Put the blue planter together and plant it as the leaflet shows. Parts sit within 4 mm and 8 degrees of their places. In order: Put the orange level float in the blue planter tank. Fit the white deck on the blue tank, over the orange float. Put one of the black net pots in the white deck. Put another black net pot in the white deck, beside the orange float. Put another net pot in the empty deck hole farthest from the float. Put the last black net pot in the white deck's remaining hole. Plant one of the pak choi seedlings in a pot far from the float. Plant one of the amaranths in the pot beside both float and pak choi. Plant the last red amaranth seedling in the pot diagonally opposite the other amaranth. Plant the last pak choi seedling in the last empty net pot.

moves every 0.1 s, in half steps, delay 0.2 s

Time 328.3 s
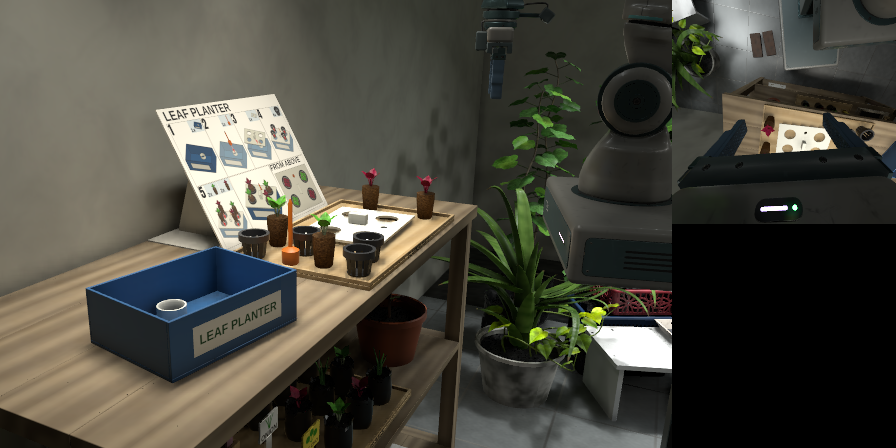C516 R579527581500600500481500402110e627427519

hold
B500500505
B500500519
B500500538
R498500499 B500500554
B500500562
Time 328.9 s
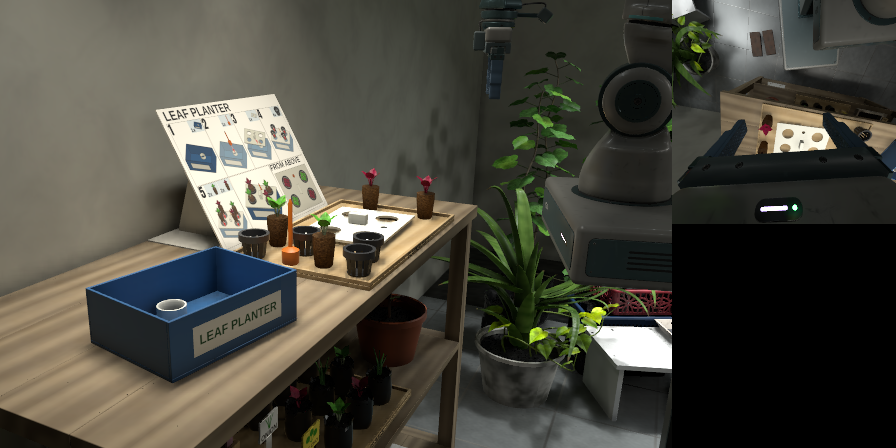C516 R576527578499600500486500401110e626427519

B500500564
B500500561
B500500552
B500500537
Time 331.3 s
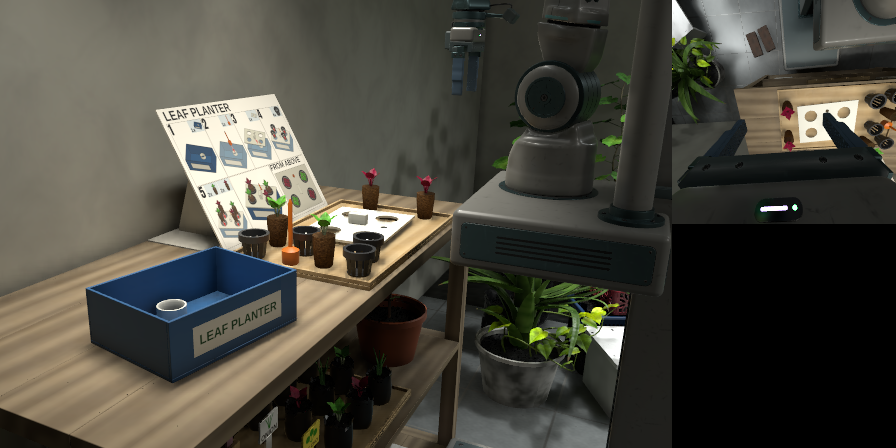C516 R567527598500600500458500409110e598427526

hold
R498498499 B500500500
R491494491
R480492482500498500500
R457498463500494500500
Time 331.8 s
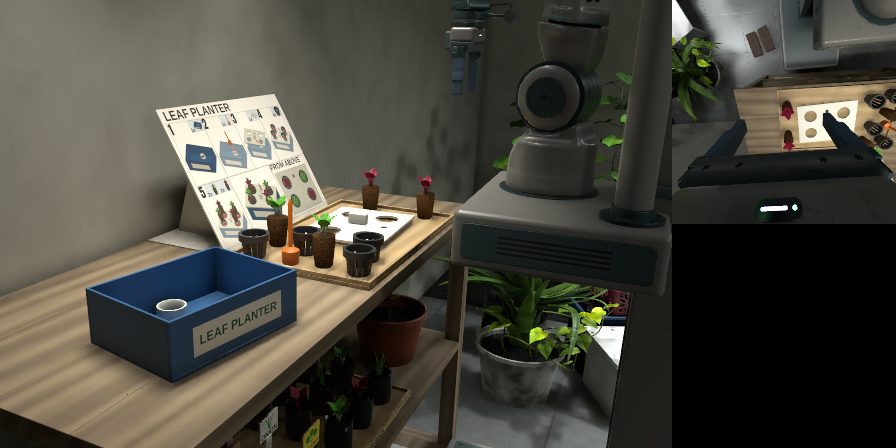C516 R567527597500600500458500409110e598427526

R438506448500492500460
R425516438500490500460
R422520434500490500460
R422524434500490500460
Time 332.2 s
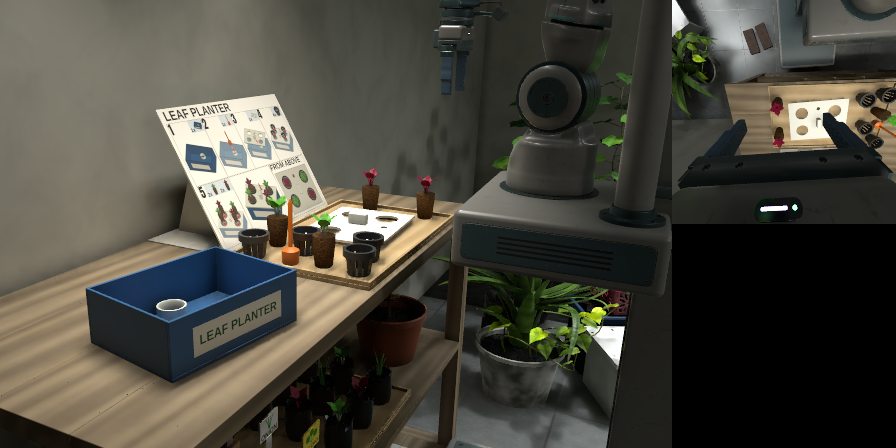C516 R558527590500600501461500408105e600427524

R420526434500490500467
R420528434499490502500
R422528434497490501500
R424530435497490501500
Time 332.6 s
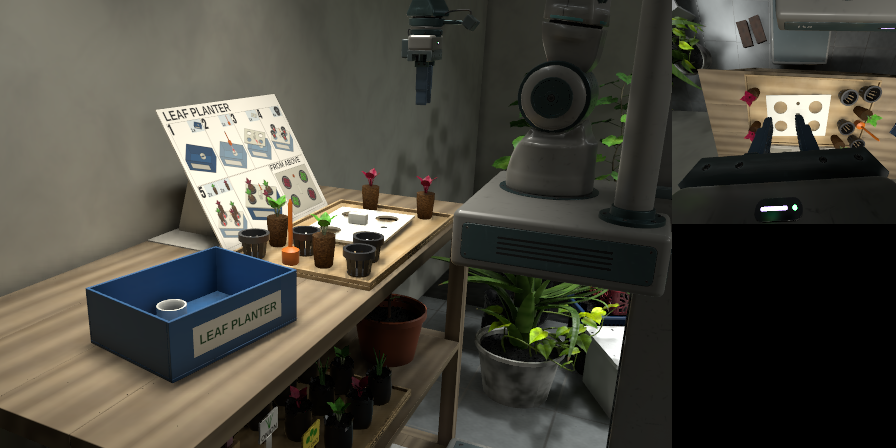C516 R541532576500600501469501405032e596427525

R422530434499490502500
R422530434500488500500
R421532436500488500500
R421534436499490502500
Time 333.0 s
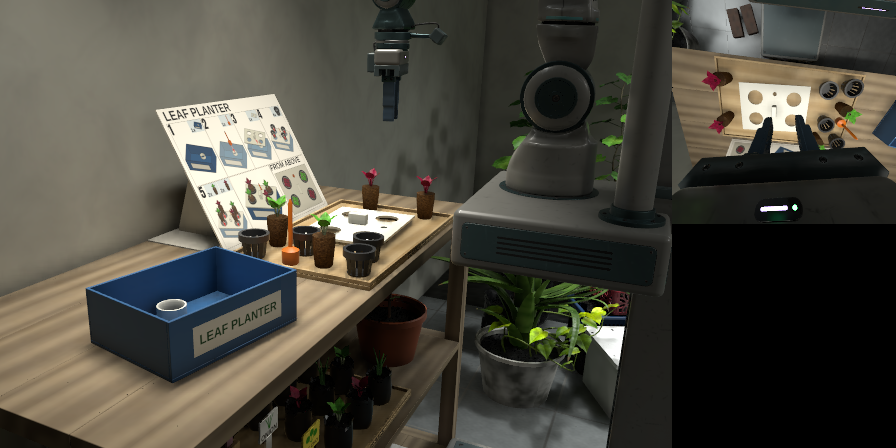C516 R523539561500600500476500403032e586427528

R423534437499490502500
R423534437499490502500
R423536437500490500500
R423536437500490500500
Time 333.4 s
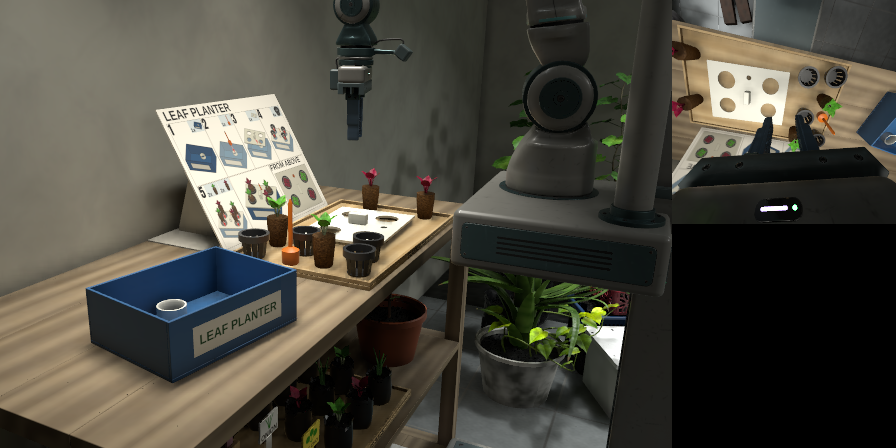C516 R506546547500600500484500401032e570429530

R425538438499490502500
R433538444499492502500
R444536453499492502500
R460530467
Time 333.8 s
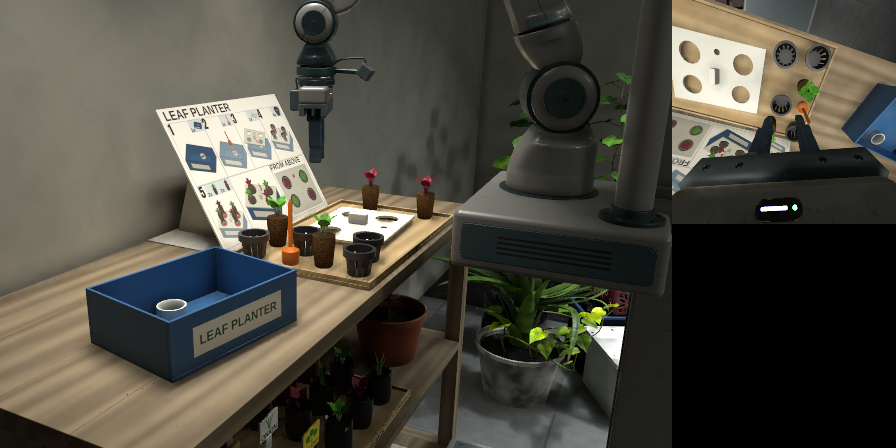C516 R489554533500600500492500400032e553435529

R476524480500498500500
R489518491
R497510497
R500504500
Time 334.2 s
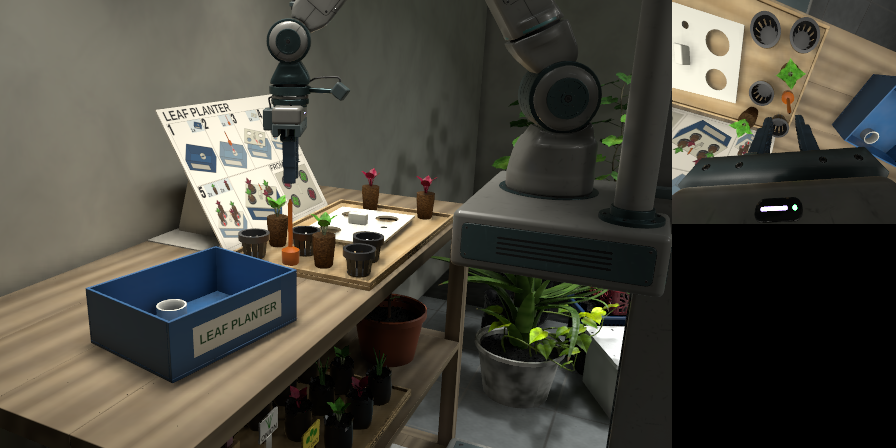C516 R480561525500600500495500400032e543441527

hold
hold
hold
R501510498
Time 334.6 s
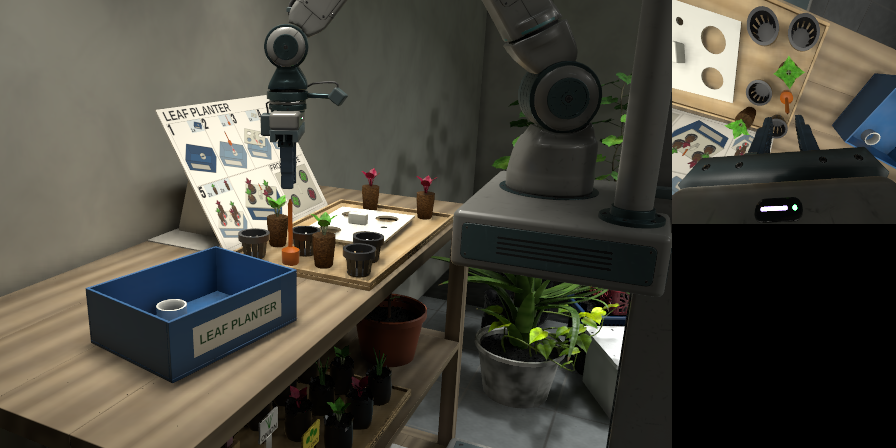C516 R479563525500600500496500400032e542442527

R502522496499498502497
R502538495
R503546493499498502497
R502540495
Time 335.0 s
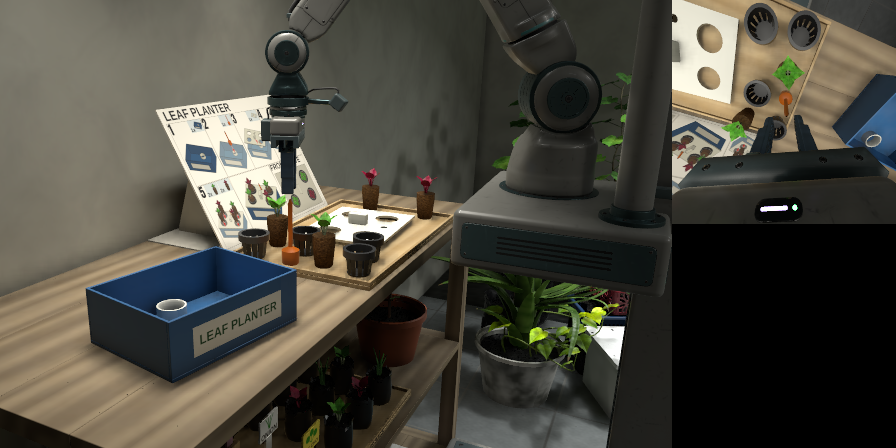C516 R479566524499600500496500400029e540442527

R501530498500500500497
R500518500
R500510500500500500497
hold
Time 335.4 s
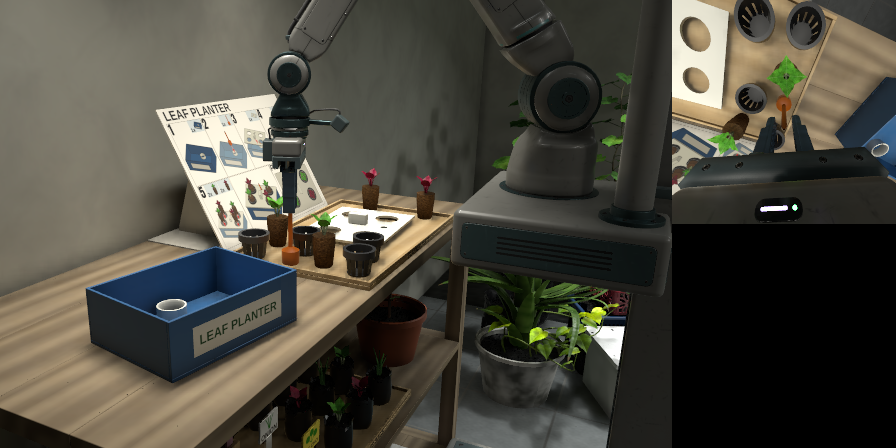C516 R480574523499600500497500400023e535446526

R499500502500500500497
hold
R500500500500500500497
hold
